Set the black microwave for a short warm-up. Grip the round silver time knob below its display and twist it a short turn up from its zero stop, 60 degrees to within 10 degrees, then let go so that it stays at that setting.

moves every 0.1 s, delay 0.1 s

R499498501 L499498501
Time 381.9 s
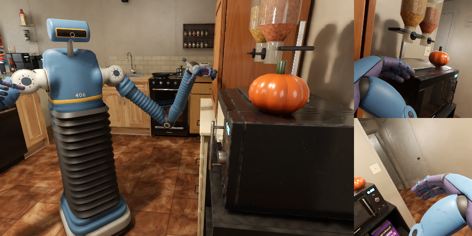C518 R362532420591533525530489405116t515473639i523611642m506611642r489611637e211595444 L530539529473542414418537544116t515527639i523389642m506389642r489389637e482632628

R506501500502501500500t500503501i500496500m500496500r500496500
R517504498504502499500t500504502i500495500m500495500r500495500
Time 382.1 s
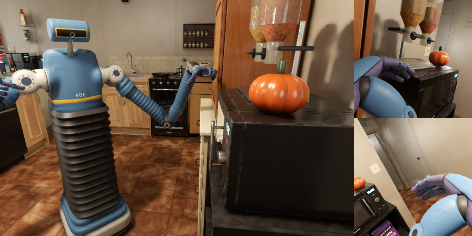C518 R363532420591532525529491405116t515474639i523609642m506610642r489610637e212594444 L529538529473542414418537544116t515527639i523389642m506389642r489389637e482632628

R529508495508503499500i500495500m500495500r500495500e514488482 L500499501
R538511492511504499500t500505502i500499500m499500500r500497500e526494476
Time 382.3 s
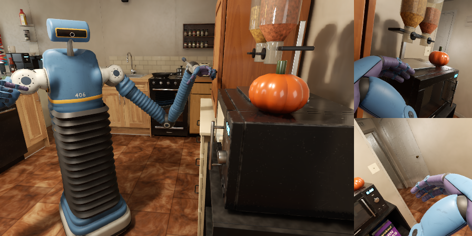C518 R369534419592530525527495404114t515476640i523606642m506606642r489607637e215592440 L529538529473543414418537544116t515527639i523389642m506389642r489389637e482632629

R543513491512505498500t500509503i500498501m500499500e544512474
R548515491513505498500t500501500i500499500e560530475
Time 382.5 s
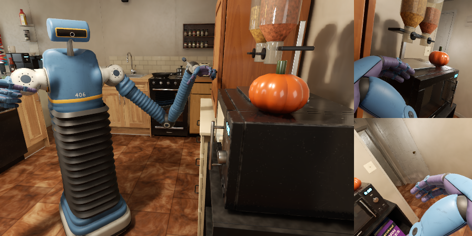C518 R378537417593527524524504403110t515481642i523605643m506606642r490605637e223594434 L530539529473543414418537544116t515527639i523389642m506389642r489389637e482632629

R551515491514506498500t500505501i500496500m500497500e567532477
R552514491514506498500t500496499i500500499m500499500e563522480
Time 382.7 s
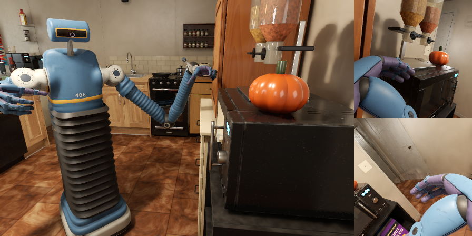C518 R389540414594523523521514403107t515482642i523603642m506605642r490605637e237600430 L530539529473543414418537544116t515527639i523389642m506389642r489389637e482632628

R551515491515506499500i500501500m500499500e561521484
R551515491515506499500e564523489
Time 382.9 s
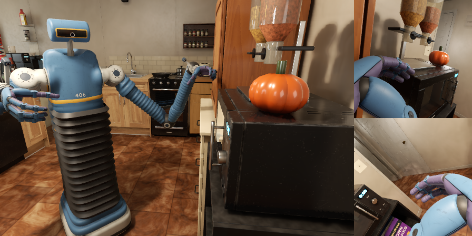C518 R400544412595520522517524404109t515480641i523604642m506604642r490605637e249604426 L530539529473543414418537544116t515527639i523389642m506389642r489389637e482632629

R551516491514506498500
R551516490514506498500 L499498500
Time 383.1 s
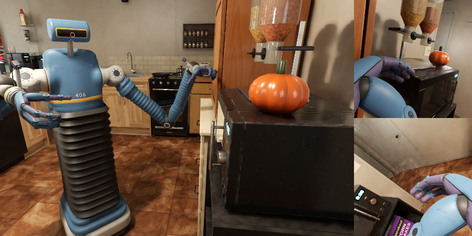C518 R412547410597516520514534407110t515479641i523604642m506604642r490605637e263609425 L530539529473543414418537544116t515527639i523389642m506389642r489389637e482632629

R550516490515506498500
R550516490515507498500
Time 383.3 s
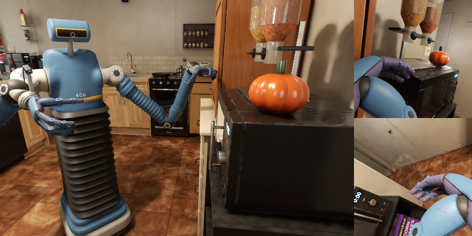C518 R423551408597513518511544411110t515479641i523604642m506604642r490605637e276613424 L530539529473543414418537544116t515527639i523389642m506389642r489389637e482632629

R550515490515507498500
R550515490515506499500
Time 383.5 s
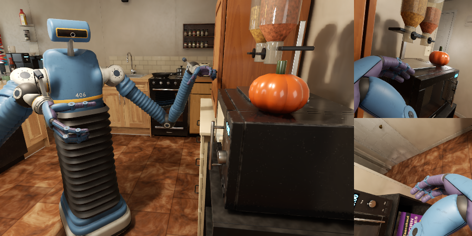C518 R431553406598511515508551415110t515479641i523604642m506604642r490605637e282615425 L530539529473542414418537544116t515527639i523389642m506389642r489389637e482632629

R550516490514506499500e557512510
R550516490514506498500
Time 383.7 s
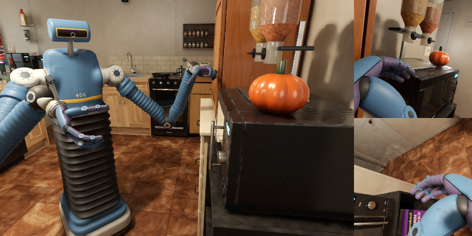C518 R442557403599509513505560421110t515479641i523604642m506604642r490605637e294617426 L530539529473542414418537544116t515527639i523389642m506389642r489389637e482632629

R551515490515507498500
R550515489515507498500
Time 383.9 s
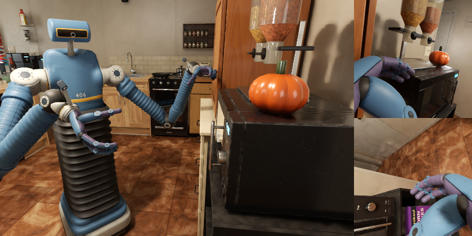C518 R456561401600506508502571429110t515479641i523604642m506604642r490605637e311620430 L530539529473542414418537544116t515527639i523389642m506389642r489389637e482632629

R550515490514506498500
R550515490514506498500e551500516
